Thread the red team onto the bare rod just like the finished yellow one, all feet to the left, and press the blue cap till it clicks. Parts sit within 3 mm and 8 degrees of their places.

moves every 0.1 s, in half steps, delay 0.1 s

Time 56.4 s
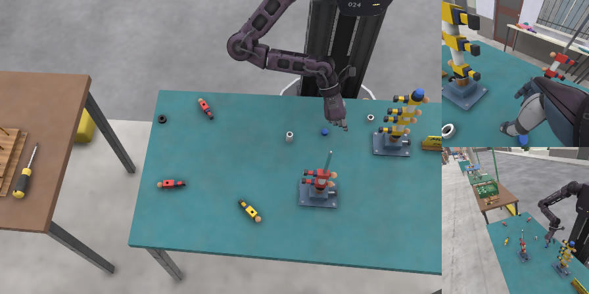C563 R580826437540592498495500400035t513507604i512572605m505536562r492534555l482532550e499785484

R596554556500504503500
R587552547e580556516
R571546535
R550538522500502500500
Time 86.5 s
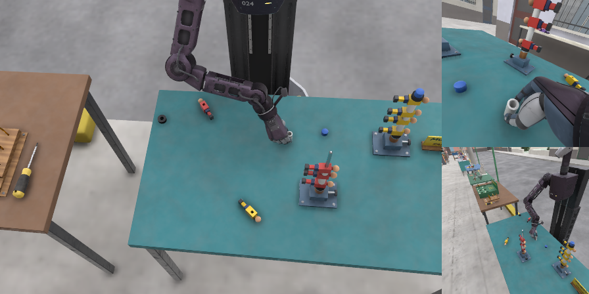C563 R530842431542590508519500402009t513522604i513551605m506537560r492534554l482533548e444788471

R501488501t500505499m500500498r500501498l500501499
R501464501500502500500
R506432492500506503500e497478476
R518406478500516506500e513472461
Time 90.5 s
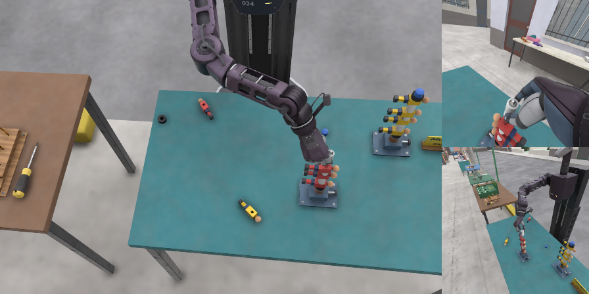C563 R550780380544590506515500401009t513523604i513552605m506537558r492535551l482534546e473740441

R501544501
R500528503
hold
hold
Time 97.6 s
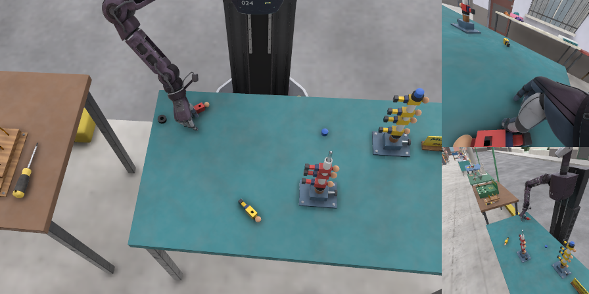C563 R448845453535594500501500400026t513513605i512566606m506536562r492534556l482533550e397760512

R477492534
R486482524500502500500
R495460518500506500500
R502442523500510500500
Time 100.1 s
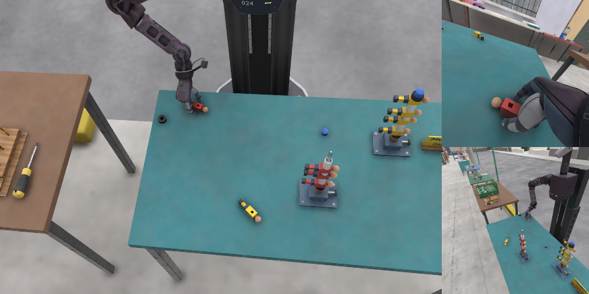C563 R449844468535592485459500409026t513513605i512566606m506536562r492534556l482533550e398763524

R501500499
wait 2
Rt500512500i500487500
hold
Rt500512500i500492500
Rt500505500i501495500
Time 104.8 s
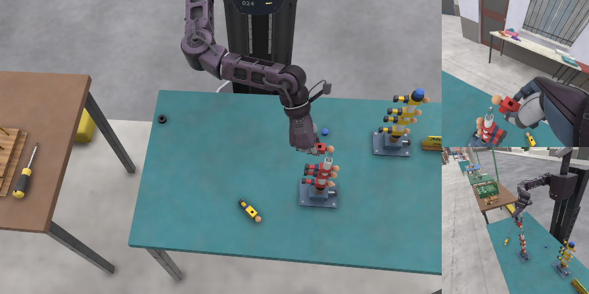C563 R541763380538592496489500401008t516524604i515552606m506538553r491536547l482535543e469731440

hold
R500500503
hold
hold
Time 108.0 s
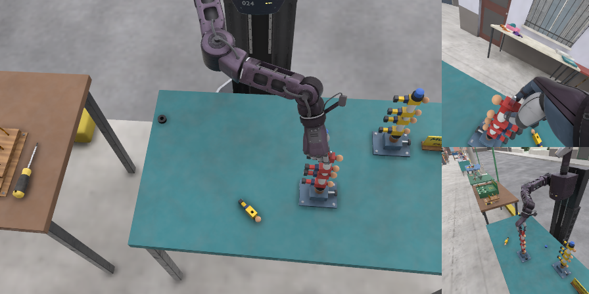C563 R549778381530595496488500401008t516524604i513552605m506538553r491536547l482535543e479734441

R498498504t501509498i502490497
R498496504t499500500i501500500
Rt499498500i501502500
R500496503t499496500i501504500
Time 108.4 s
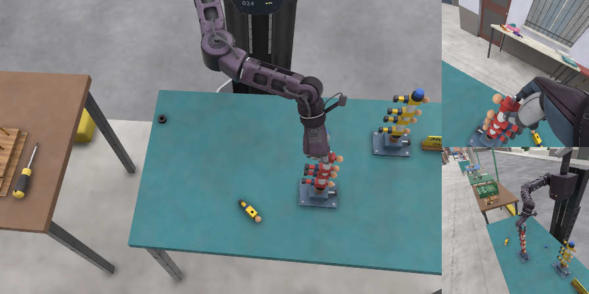C563 R549778381530595496488500401010t516524604i513554606m506538553r491536547l482535543e479734441

Rt498493500i500507500m500499502r500500501l500500501
Rt498495500i499507499m500499506r500499504l501498502
Ri499504500m500499507r500499503l500498504
Rt499499500i499501500r500499505l500499503
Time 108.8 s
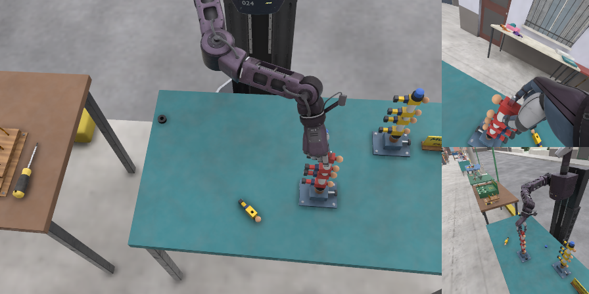C563 R548777381530595496488500401019t514518604i513562605m506536558r492535550l482533545e479734441

R488494505t499489500i500511500m499500504r500500503
R466488507t499484500i500515500r500500503l500500501
R433490507500492500500l500500501
R405506506499478499500l501500501e387502498
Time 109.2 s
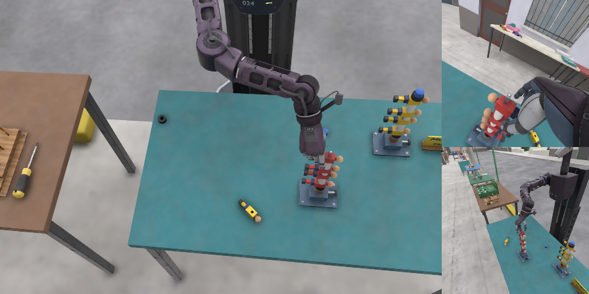C563 R543776381530595497489500401039t513504604i513575606m505536562r492535554l481533547e472733440

R387526507500466497500r500500501l501500501e368514508
R385542508502462496500l500500501e370524519
R389550513502462496500r500499501l500500501e380530529
R393556520502464496500l500500501
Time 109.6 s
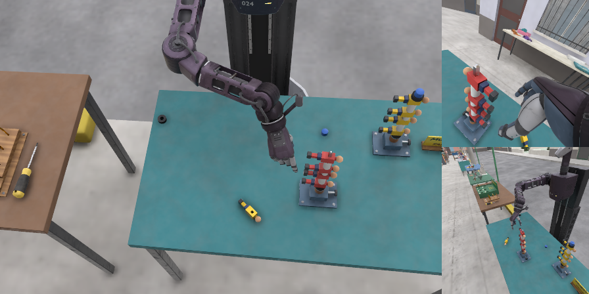C563 R521783383532595504513500401043t513501604i513577605m505536562r492534555l482533548e448737443

R394554527500468494500l500500501
R397554533502472496500
R395554540502476496500
R401552546502482496500l501500501
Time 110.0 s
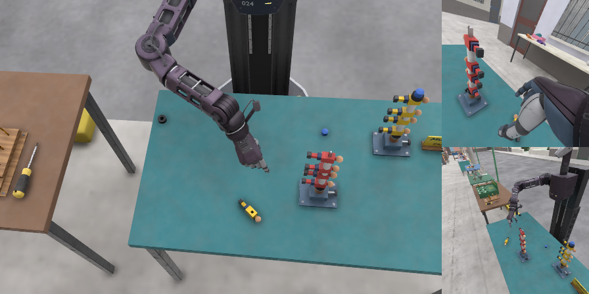C563 R503792388534594510530500404043t513501604i513577605m505536562r492534555l482533549e434742449

R400552551501486499500
R404550556501488499500e428514561
R404548558501490499500
R406546563501492499500
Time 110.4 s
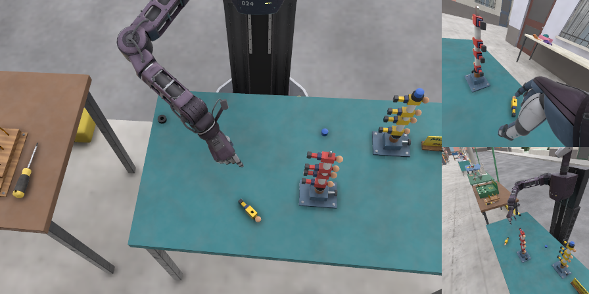C563 R482803399535593514539499408043t513501604i513577605m505536562r492534555l482533550e415747464

R405546566501494499500
R408544569501494499500
R409544570
R409544573500496500500
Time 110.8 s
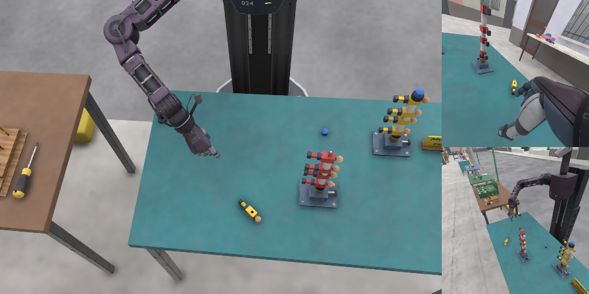C563 R464812411535592516542500409043t513501604i513577605m505536562r492534555l482533550e404750478

R411544574
R412544576
R412544576
R414542574
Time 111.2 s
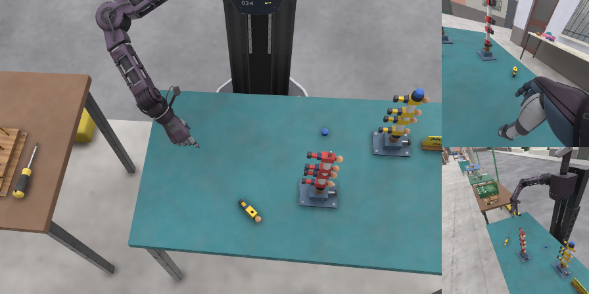C563 R446820426535592516543499410043t513501604i513577605m505536562r492534555l482533550e397750493

R415544576
R416544577
R415546579
R418548579
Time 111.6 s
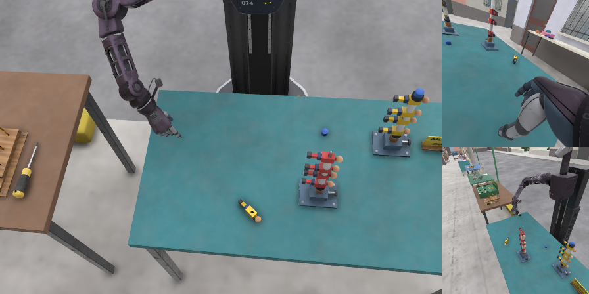C563 R432828438535592516543499410043t513501604i513577605m505536562r492534555l482533550e395750503

R425550575
R438548568
R454542556
R473538541501500501500
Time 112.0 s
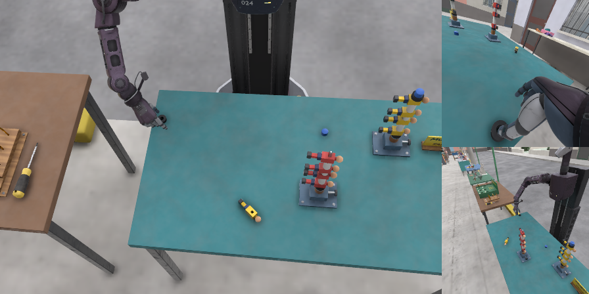C563 R418837452535592516543499410043t513501604i513577605m505536562r492534555l482533550e394750511

R491528525
hold
hold
hold
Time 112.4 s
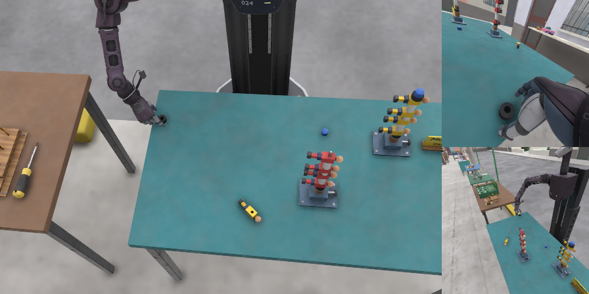C563 R415842457535592516543500410043t513501604i513577605m505536562r492534555l482533550e394752513

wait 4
R503500497
hold
hold
hold
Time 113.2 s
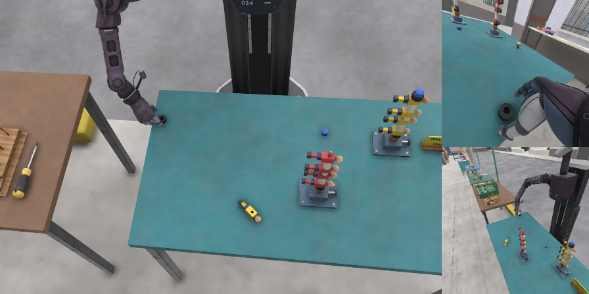C563 R416842456535592516543500410043t513501604i513577605m505536562r492534555l482533550e394752512

R507510502t500507500i500495500
R513522502t500513500i500489500e507524502
R511522500t500512500i500489500e508528506
R506514500t500510500i500489500
Rt500509500i500489500
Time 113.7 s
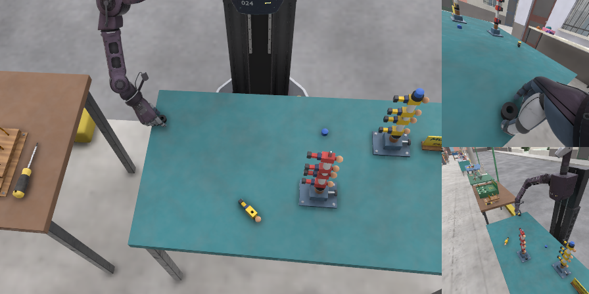C563 R417845456535592517543500410025t513513604i513566606m505536562r492534555l482533550e395756513

Rt500508500i500495500
Rt500502500i500495500
Rt500499500i500496499
Rt500501499i500493498m500500499r500500498l500500498
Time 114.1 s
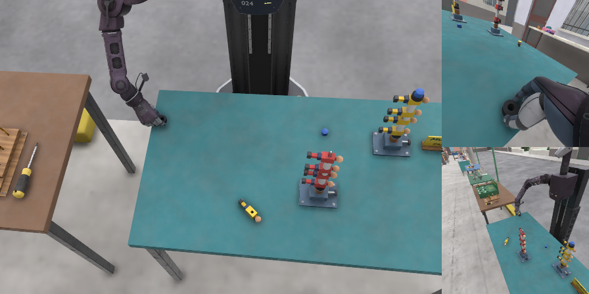C563 R417845457535592516543500410017t512519605i513559606m505536562r492534555l482533550e395756513

Rt500503499i500495499m501500498
Rt500506499i500496499m501500497r500500497l500500498
R503486500l500500498
R504462499m500500498r500501498
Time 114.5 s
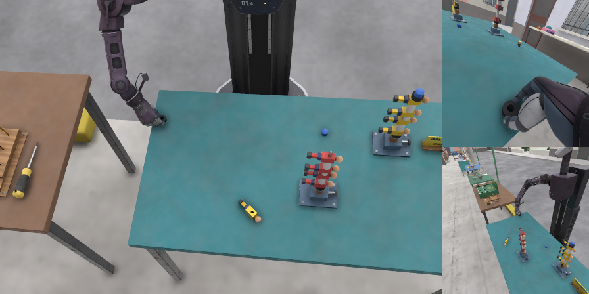C563 R417845457535592517543500410016t512518604i512557605m506536559r492534553l482533548e395756513

R515432489i501495500
R531406474
R545396461499498499500
R557396453
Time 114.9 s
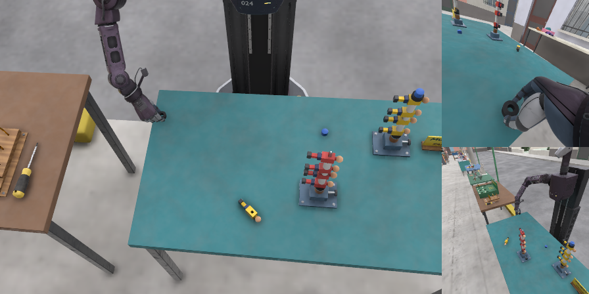C563 R420832454534592516543500410016t512518604i513558606m506536558r492534551l482533547e392745514

R566400447500498497500
R572406445501498499500
R577412442501498499500
R586422443
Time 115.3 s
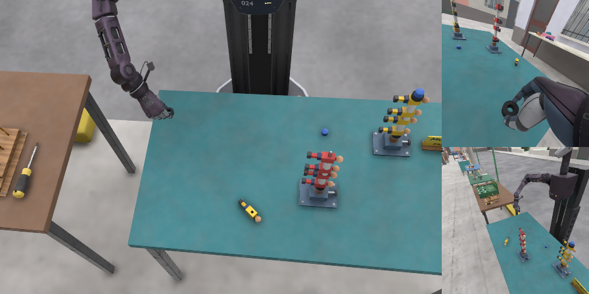C563 R431815445535592517544500410016t512518604i513558606m506536558r492534551l482533547e391742513

R592434440
R597442437
R602448436
R603452435
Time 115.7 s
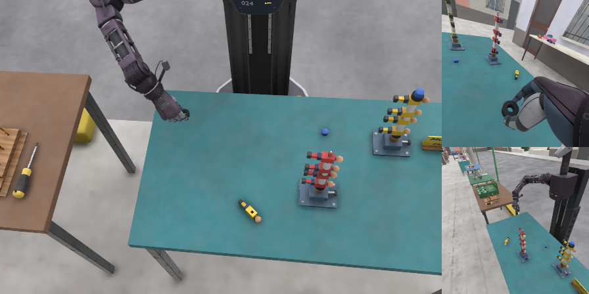C563 R449801432535592517545500411016t512518604i513558606m506536558r492534551l482533547e394748501

R603456435500502500500
R603458435500504500500
R603458435
R603458435t501504500l500501499
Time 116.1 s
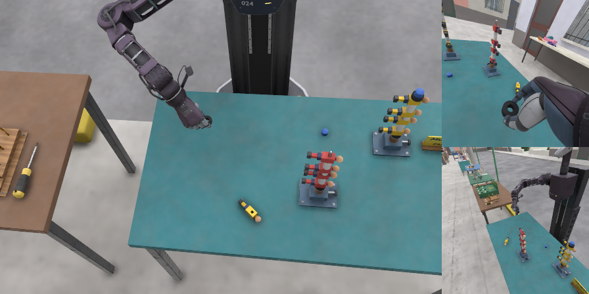C563 R469793420535592517544500410016t512518604i513558606m506536558r492534551l482533547e403755483

R603456435499502499500
R604456436
R603458438
R604458436499502501500
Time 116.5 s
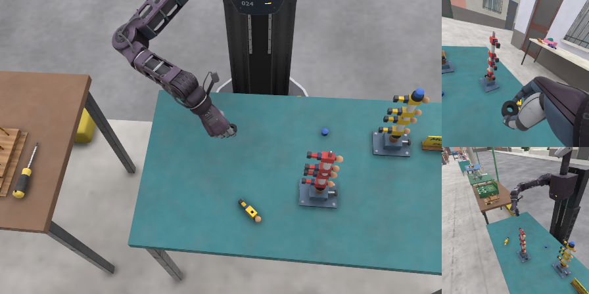C563 R486785409536592517543500410016t513518605i513557606m506536558r492535551l482534546e413757470

R604458436499504501500
R604458436e595470426
R604458439e596460433
R604458439e600454440
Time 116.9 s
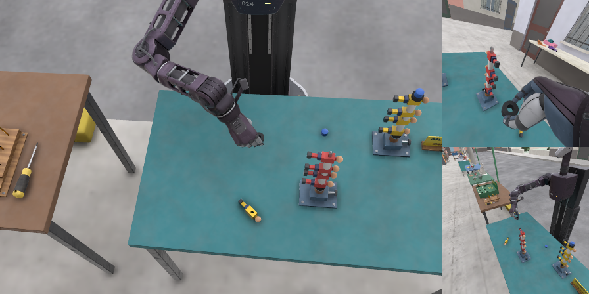C563 R505778396535592516542500409016t513518605i513557606m506536558r492535551l482534546e431754454

R604458439497502500500
R606458440497504500500
R603460446
R594464454
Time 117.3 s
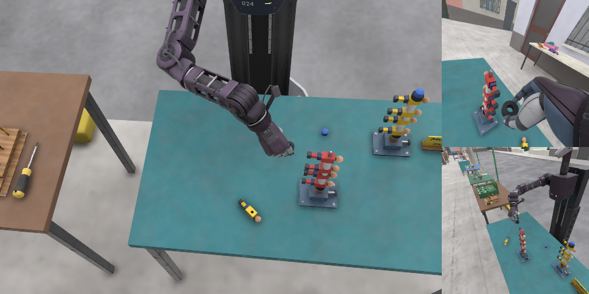C563 R527769383536592516541500409016t513518605i513557606m506536558r492535551l482534546e458743442

R578472466500502500500
R560480480e574460494
R539486492e541466497
R519492496e518482499
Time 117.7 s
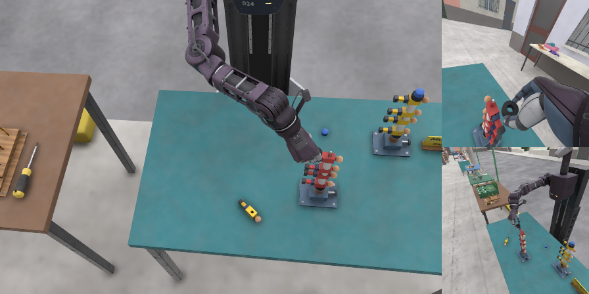C563 R542764377535592516540501408016t513518605i513557606m506536558r492535551l482534546e473736441

hold
hold
hold
hold
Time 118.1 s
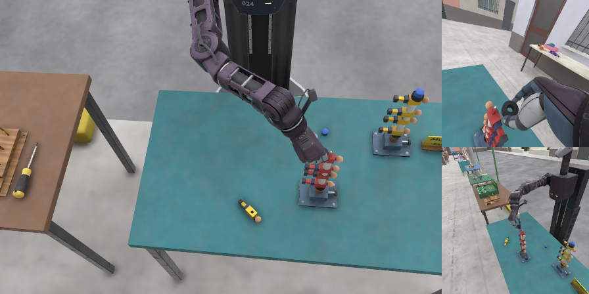C563 R543763376536592515540500408016t513518605i513557606m506536558r492535551l482534546e474735441

hold
hold
R498500504
hold
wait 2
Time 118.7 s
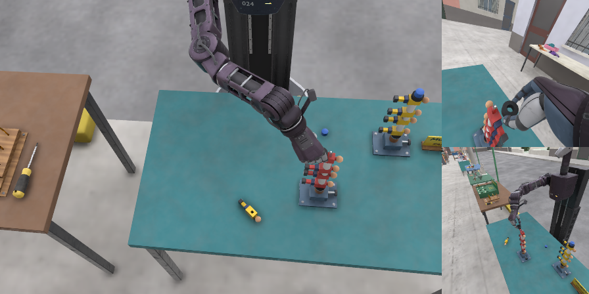C563 R543764377536592515540500408016t513518605i513557606m506536558r492535551l482534546e473735441

R514498509e504492499
R526498514e507488502
R535502517e510480502
R532506517e513486499
R524510514e510490499
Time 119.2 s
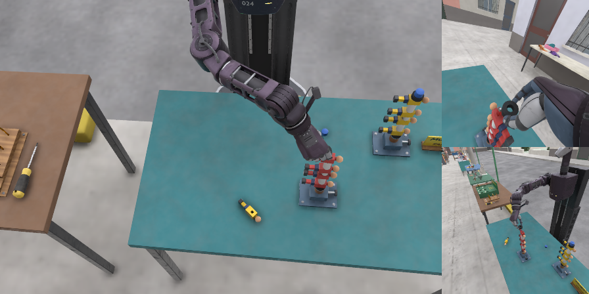C563 R547764379536592515540500408016t513518605i513557606m506536558r492535551l482534546e475733441

R514514509e507498499
R506516503e499496501
R503520503
R501522501
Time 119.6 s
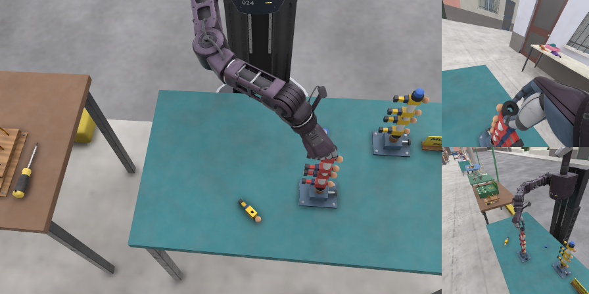C563 R549767380536592515540500408016t513518605i513557606m506536558r492535551l482534546e475732441

R501524501
R500526503
R500520503
R500512503
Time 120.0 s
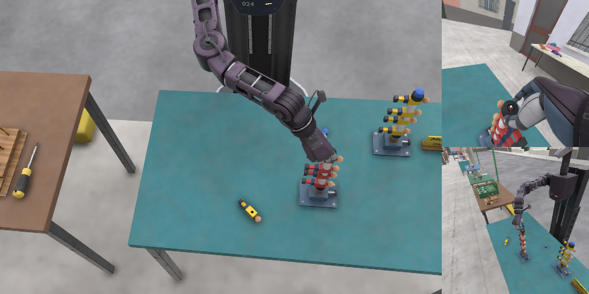C563 R550771380536592515540500408016t513518605i513558606m506536558r492535551l482534546e475734441

hold
hold
hold
Rt499502499i500497499
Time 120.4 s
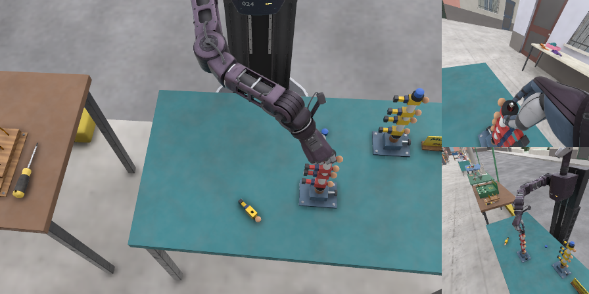C563 R549772380536592515540500408016t513518605i513558606m506536558r492535551l482534546e475735441

R501496501t500499500i500499500
Rt500498500i500502500
Rt500496500i500504500
R500498503t500492500i500510499m500500501r500500501l500500501
Rt500495500i500507500m500500503r500500502
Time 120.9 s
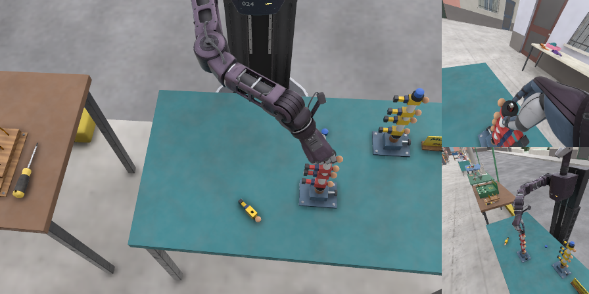C563 R549772380536592515540500408023t513514605i513563606m506536558r492535551l482534546e475735441

Rt500498500i500504500m500500503r500499503l500500501
Rt500501500m500500503l500500501
R490492498t500494500i500506500r500500502l500500501
R468482492l500500501
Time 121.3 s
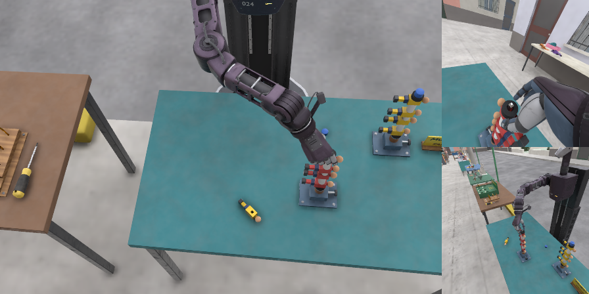C563 R549772380536592515540500408029t513511605i513569606m506536562r492534554l482534547e475735441

R447474508500492497500r500500501l501499503
R437472544503482494500l501499502
R443490583506474492500e389512507
R458522602506474492500e396524514
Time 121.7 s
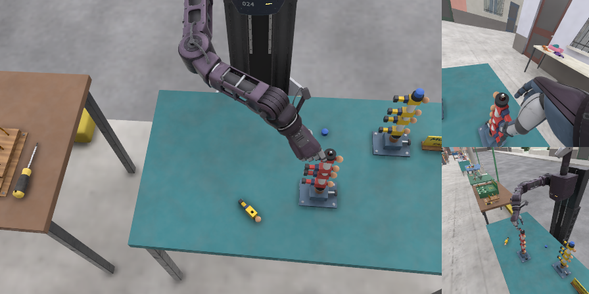C563 R538768386537591520548500412036t513506605i513573606m506536562r492534555l482533550e460735441

R476558601505478493500
R491586590503484497500
R501602578501490499500
R506608568
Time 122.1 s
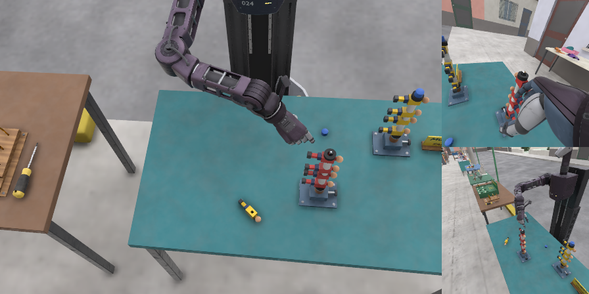C563 R535782403537590525557500418036t513505605i513573606m506536562r492534555l482533550e447744445

R510610564
R513610561500502500500
R519612562501506501500
R523610560501512501500e512576527
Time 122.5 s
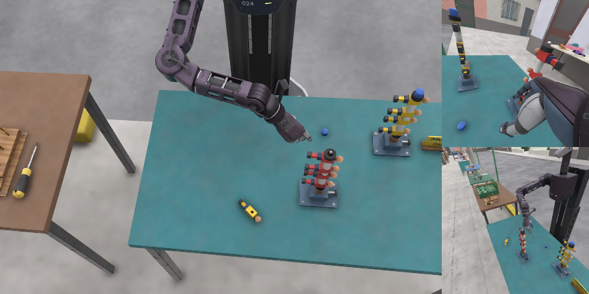C563 R537803415537589525556500417037t513505605i513573606m506536562r492534555l482533550e445758449

R532606561500518500500
R540602561500524500500
R551598561500530500500
R561590560500536500500
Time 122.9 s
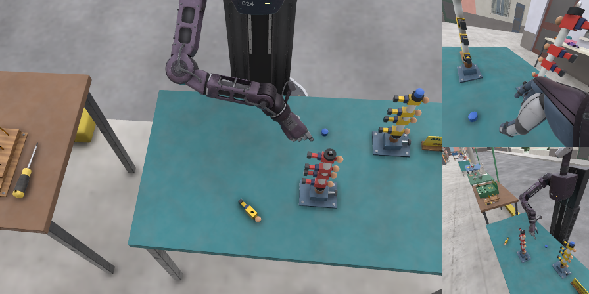C563 R544823426540589520544501410037t513505605i513573606m506536562r492534555l482533550e451775457

R569578556497540500500
R566566548497538500500
R558554536497530500500e571552554
R544542522500518500500
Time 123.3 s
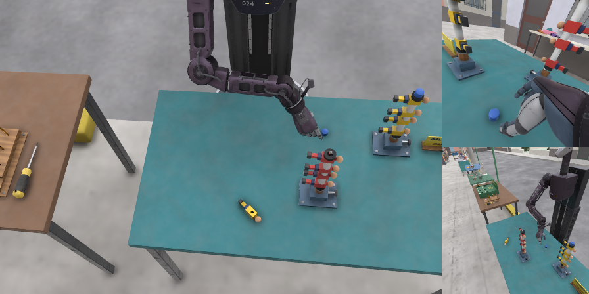C563 R555835434544589511524500403037t513505605i513573606m506536562r492534555l482533550e462789467

R529528511500508500500
R513516505
hold
hold
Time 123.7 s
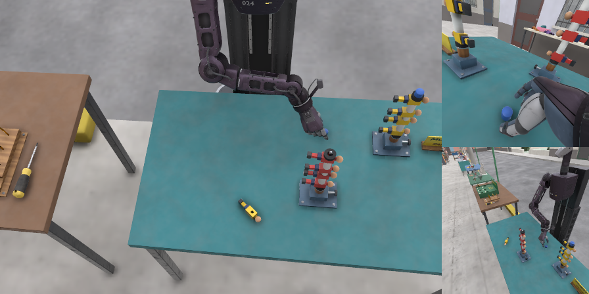C563 R560840436545589508518500402037t513505605i513573606m506536562r492534555l482533550e470793472

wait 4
R501500499
hold
hold
hold
R506516500t500506500i500496500
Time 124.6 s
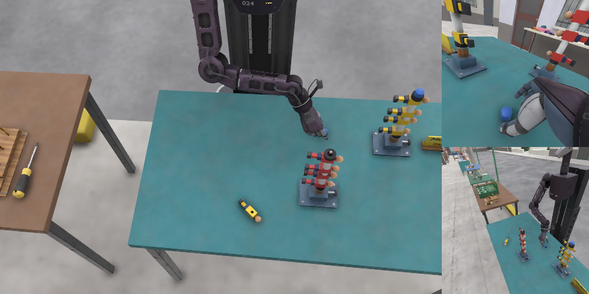C563 R560840436545589508518500402037t513505605i513573606m506536562r492534555l482533550e470793472

R511528500t500512500i500490500
R510530502
R506518500t500510500i500489500
R501508501t500509500i500487500
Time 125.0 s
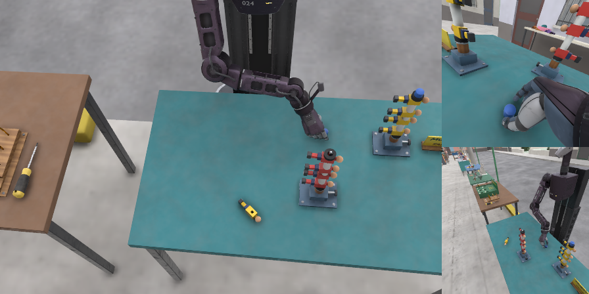C563 R561844436545589508518500402021t513516605i513564606m506536562r492534555l482533550e472793473

Rt500509500i500493500
Rt500504499i500494499
Rt500500499i501495499
Rt500503499i501491498m500500499r500500499l500500499
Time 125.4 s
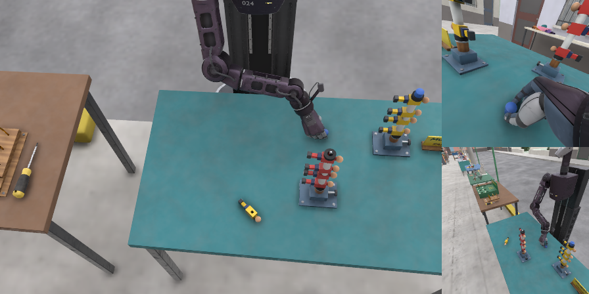C563 R561845436545589508518500402011t513522604i513555606m506536562r492534555l482533550e473794474

Ri501493498m500500498r500500498l500500498
Rt500506499i500495499m500500497r500500497
R500488500t501505499l500500498
R500466497m500500498r500500498
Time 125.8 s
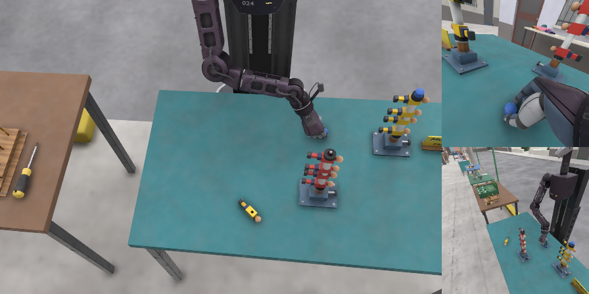C563 R561844436545589508518500402011t513521605i513553606m506536559r492534553l482533548e473794474

R495436486t501505499r500501498
R487412471500502500500e476470459
R479402457e472460449
R474400448e472452447
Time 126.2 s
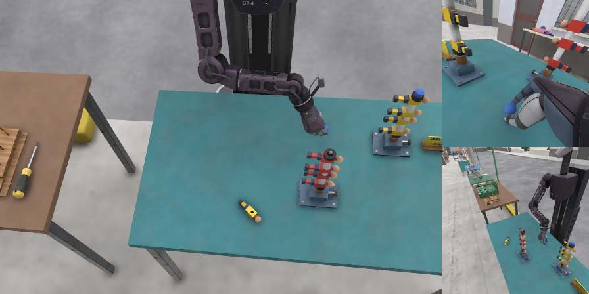C563 R559832432545589508518500402010t513522605i513553606m506536558r492535551l482533547e470791470

R474402442e475450449
R473402441e475446449
R473404441
R471402439
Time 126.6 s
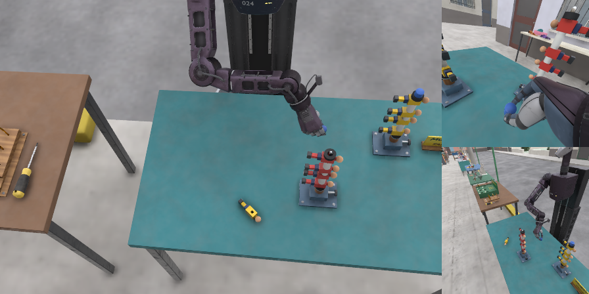C563 R554813422545589508517500402010t513522605i513553606m506536558r492535551l482533547e465782460

R471404439
R471404439
R471406439e484436463
R473406441e486430464
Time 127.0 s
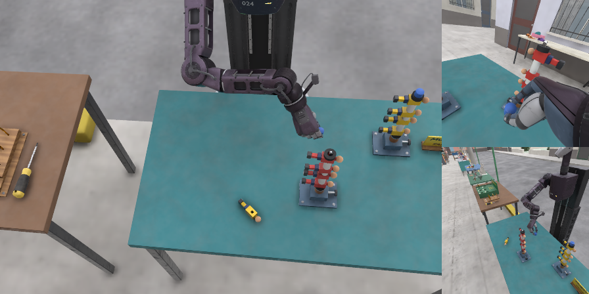C563 R548795410545589508517500402010t513522605i513553606m506536558r492535551l482533547e461771452

R473404441e482414462
R473402438e486414467
R473408432500502500500e493422474
R475418425
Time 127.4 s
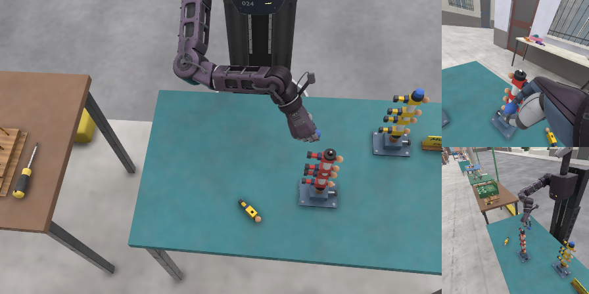C563 R542775396545589508517500402010t513522605i513553606m506536558r492535551l482533547e458753444

R482432419500504500500
R492450420499504501500
R508466435
R523478460
